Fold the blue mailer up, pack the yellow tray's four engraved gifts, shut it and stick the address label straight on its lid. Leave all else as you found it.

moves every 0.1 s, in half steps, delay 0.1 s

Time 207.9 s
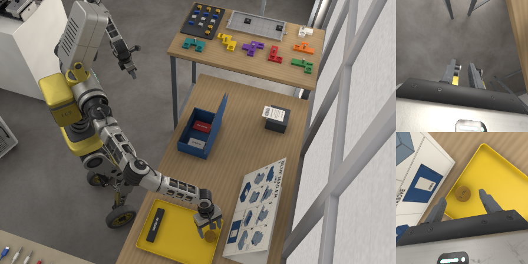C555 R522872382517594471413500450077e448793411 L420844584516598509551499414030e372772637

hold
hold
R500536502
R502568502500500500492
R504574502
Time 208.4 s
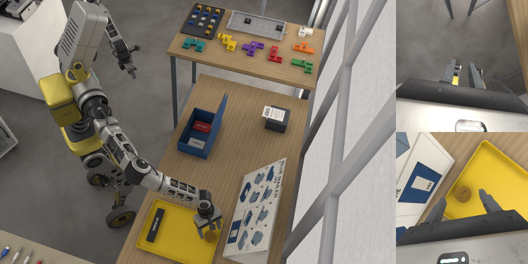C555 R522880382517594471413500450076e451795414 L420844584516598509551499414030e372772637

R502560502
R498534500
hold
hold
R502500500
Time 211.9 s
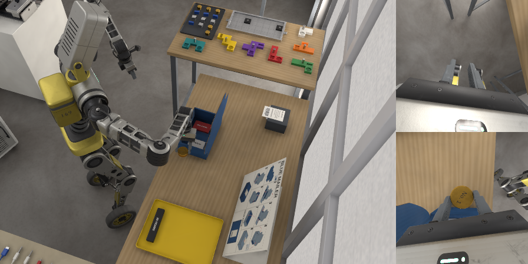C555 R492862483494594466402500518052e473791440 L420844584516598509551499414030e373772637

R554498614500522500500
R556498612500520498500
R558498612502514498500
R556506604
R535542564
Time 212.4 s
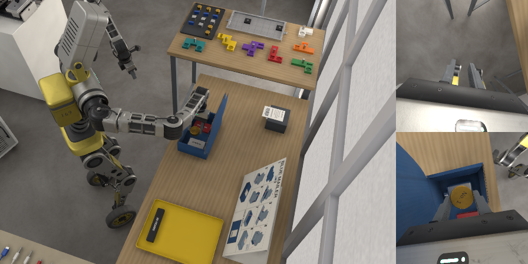C555 R507862514487594468406499535052e480794474 L420844584516598509551500414030e373772637

R512580521
R502600498
R502598496
R502572498
R500542498
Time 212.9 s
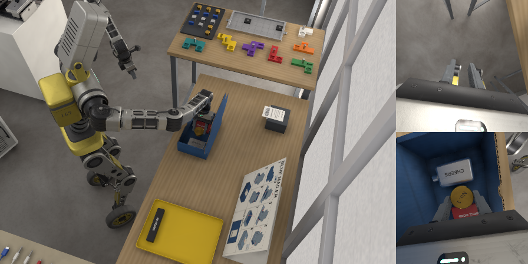C555 R510885520488594468406499535052e477807483 L420844584516598509551499414030e373772637

R500518498
R500506498500500500510
hold
hold
hold
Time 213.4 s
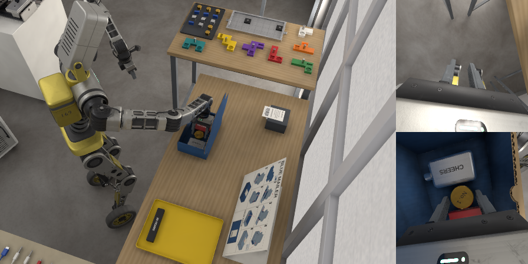C555 R510888519488594468406500535062e477808483 L420844584516598509551499414030e373772637

R500500500
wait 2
R505468512
R508434524
R510418529e507454516
R510420527
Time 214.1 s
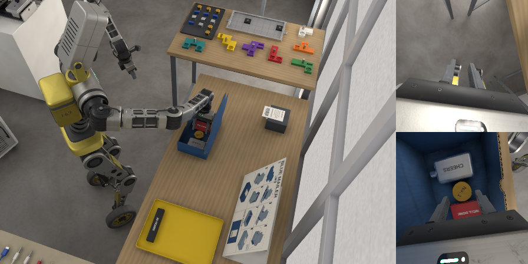C555 R511877523488594468406500535062e478802485 L420844584516598509551499414030e373772637

R510420527
R505426520
R486454475
R465486426
R453500399502500500500
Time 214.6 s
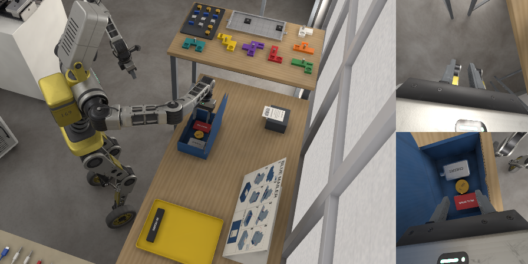C555 R509862520488594468406500535062e480794477 L420844584516598508551499414030e372772637

R446502394504500500500
R444502392506498498500
R446504392508498497500
R448506389510498499500
R452508387510498499500
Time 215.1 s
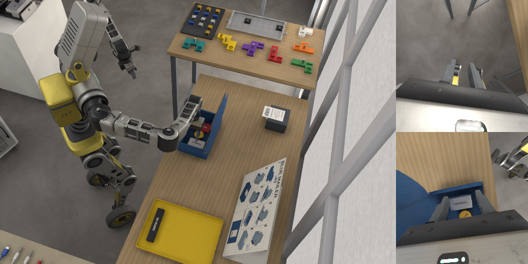C555 R495863491491596475406500533062e473791440 L420844584516598508551499414030e372772637

R456510387510500497500
R458514389510500497500
R460514389510498497500
R460514387508498497500
R460512387508498497500
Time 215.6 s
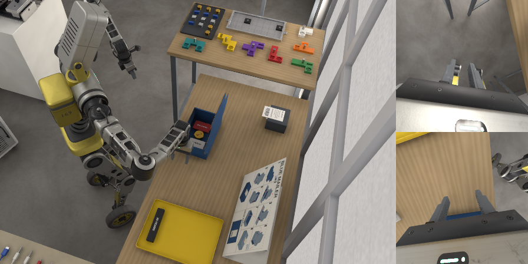C555 R483866460495599484405501532062e448792411 L420844584516598508551499414030e372772637

R462512388510498499500
R462512388510498497500e378500451 Le500498500
R462514388510498497500e379502463
R462514388510498497500e386500476
R462512386508498497500e399496487
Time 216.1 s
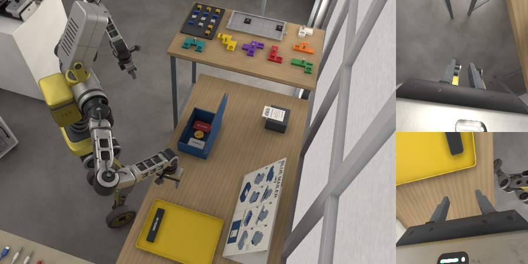C555 R473870429498600493404500530062e415792399 L420844584516598508551499414030e372772637

R462512388510498497500e407496495
R460514389510498497500e422496500
R460514387506498498500e434498505
R462512386e452502505
R474508422500500500500
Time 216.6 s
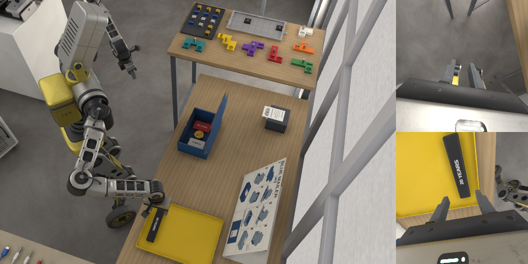C555 R462873398500600500404500528062e395791399 L420844584516598509551499414030e372772637

R490502469
R500500494
R500500500
hold
hold
R500534502500498500500
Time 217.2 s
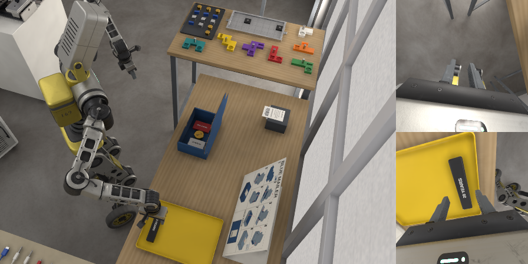C555 R461874394500600500404500528062e394791399 L420844584516598509551499414030e373772637

R500568502500498500492
R500574500500498500500e522526498
R500558500e516528501
R500532502e512512499
Re504502500
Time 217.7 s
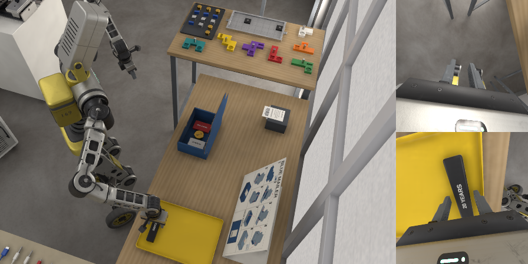C555 R461888395500600500404500527054e400796398 L420843584516598509551499414030e373772637

hold
hold
hold
R500500500500500500460
R500500500500500500460
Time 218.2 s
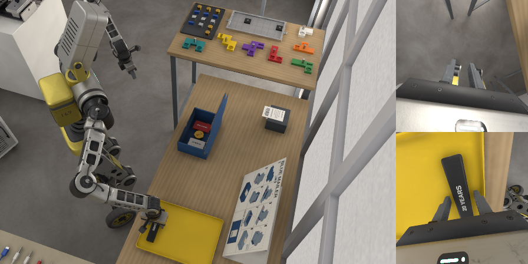C555 R461889395500600500404500527054e399796398 L420844584516598509551499414030e373772637

R500500500500500500460
R500500500500500500490
R500500500500500500490
R500500500500500500490
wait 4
R502448504
R507402516e470464500
R516404549e484470499
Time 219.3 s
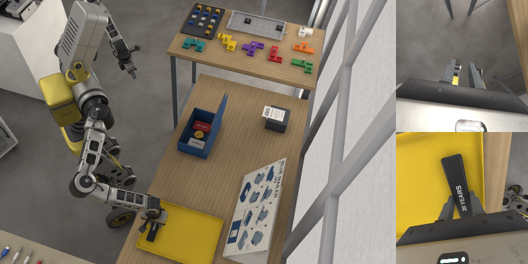C555 R461881395500600500404500527035e396792398 L420844584515598509551500414030e373772637

R526432582500502500500e512486497
R536460606e536494495
R538480614502502500500e556502496
R540488617502502500500e570506499
R540488617500502500500e580508502
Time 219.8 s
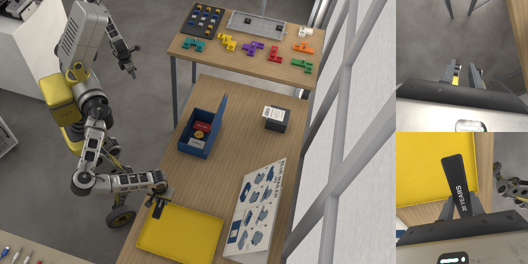C555 R469868420500600500404500529035e407791398 L420844584516598509551499414030e373772637

R540488617500502500500e593508509
R538490618e599506517
R538490616502502500500e604504527
R538490616502504500500
R540488617
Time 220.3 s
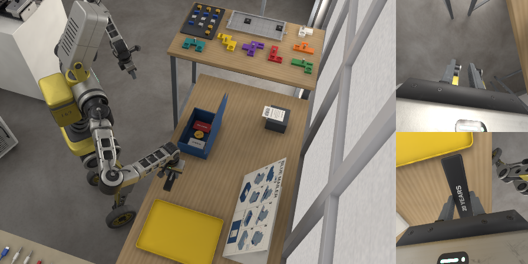C555 R480865452500600500405500530035e434792404 L420844584516598509551499414030e373772637

R540488617500502500500
R542492615500502500500
R546494613
R550496613500502498500
R552498613500504498500e581494594
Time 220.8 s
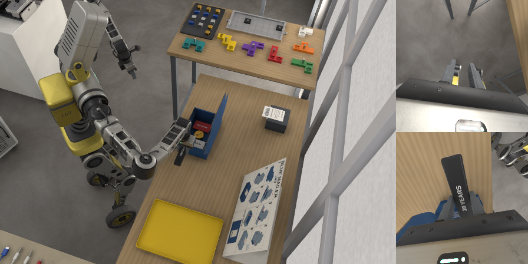C555 R492863484499600500405500533035e462792424 L420844584516598509551500414030e373772637

R554498612e569492601
R554498610e558496606
R554500610e548500609
R551506603
R531532564
